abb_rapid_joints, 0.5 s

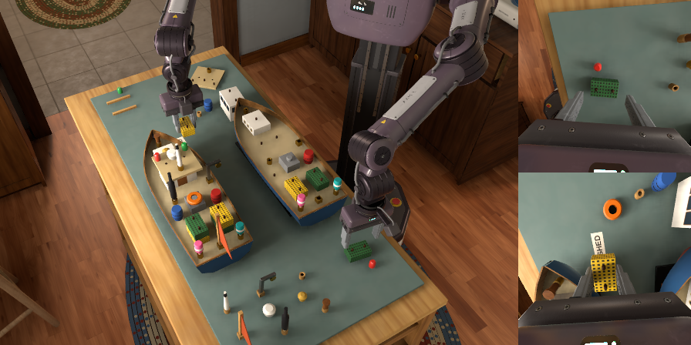R joints 91 68 -105 88 -75 0 62, 472 -425 104, 0 -1 -100, -75 66 -1, 35. L joints 90 6 -125 42 -65 26 -6, 638 144 81, 0 0 -100, 69 -73 0, 72. Torso joints 822. Base. Camera 1394 213 1135, -61 -27 -75, -39 92 -1
T_ROB_R: MoveAbsJ [90.7,68.2,-105.2,88.2,-75.2,0.1,61.7], vmax, fine, tool0;
T_ROB_R: g_MoveTo 35.1;
T_ROB_L: MoveAbsJ [90.4,6.1,-124.7,41.5,-65.2,25.6,-5.6], vmax, fine, tool0;
T_ROB_L: g_MoveTo 72.5;
Set_torso [822.3];
Set_base [0.0,0.0,0.0];

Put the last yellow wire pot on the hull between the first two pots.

T_ROB_R: MoveAbsJ [99.4,55.1,-113.1,97.9,-74.0,3.1,82.6], vmax, fine, tool0;
T_ROB_R: g_MoveTo 25.2;
T_ROB_L: MoveAbsJ [90.2,6.1,-124.7,41.5,-65.1,25.4,-5.5], vmax, fine, tool0;
Set_torso [824.3];
Set_base [0.0,0.1,0.0];
